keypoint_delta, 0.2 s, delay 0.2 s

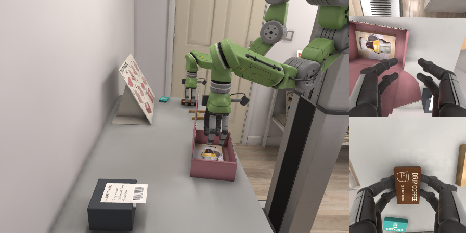R 117 521 1432, 0 100 0, -2 0 -100, 47, tips 19 -32 146, 18 32 146, -18 32 146, -18 -32 146. L 145 372 714, 0 100 0, 3 0 -100, 41, tips 19 29 147, 18 -29 147, -18 -29 146, -18 29 147. Base. Camera 543, 2 40 92, 100 -6 0

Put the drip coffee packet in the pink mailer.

R500446497500500484500500514t500527491i500462485m500462485r500538485 L500500500501500495500500504t500500500i500500500m500500500r500500500 B500500500
